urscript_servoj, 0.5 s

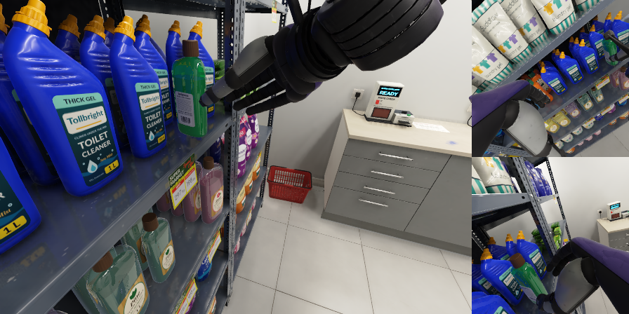R joints 137 2 -121 105 -93 102 22, 762 -118 1374, 82 -8 -57, -10 -100 0, 70, tips 26 34 218, 37 130 219, 7 130 219, -22 131 213, -48 135 191. L joints 133 56 -82 118 -83 99 -118, 571 342 1513, 0 0 -100, -100 0 0, 168, tips 26 19 216, 37 -182 218, 7 -183 219, -22 -184 213, -49 -181 180. Torso joints 561. Camera 564 354 1506, 27 -82 -51, -94 -33 3
servoj([2.3942, 0.0265, -2.1038, 1.8408, -1.6263, 1.7855, 0.3844]) # right
rq_move(149) # right
set_thumb([0.026, 0.034, 0.218]) # right
set_index([0.037, 0.130, 0.219]) # right
set_middle([0.007, 0.130, 0.219]) # right
set_ring([-0.022, 0.131, 0.213]) # right
set_little([-0.048, 0.135, 0.191]) # right
servoj([2.3220, 0.9857, -1.4330, 2.0555, -1.4415, 1.7337, -2.0583]) # left
rq_move(0) # left
set_thumb([0.026, 0.019, 0.216]) # left
set_index([0.037, -0.182, 0.218]) # left
set_middle([0.007, -0.183, 0.219]) # left
set_ring([-0.022, -0.184, 0.213]) # left
set_little([-0.049, -0.181, 0.180]) # left
set_torso([0.561])

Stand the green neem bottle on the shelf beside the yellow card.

servoj([2.3607, 0.0306, -2.1375, 1.7555, -1.6782, 1.7533, 0.3141]) # right
set_thumb([0.026, 0.033, 0.218]) # right
set_index([0.037, 0.129, 0.219]) # right
set_ring([-0.022, 0.132, 0.213]) # right
servoj([2.3226, 0.9865, -1.4325, 2.0564, -1.4406, 1.7341, -2.0581]) # left
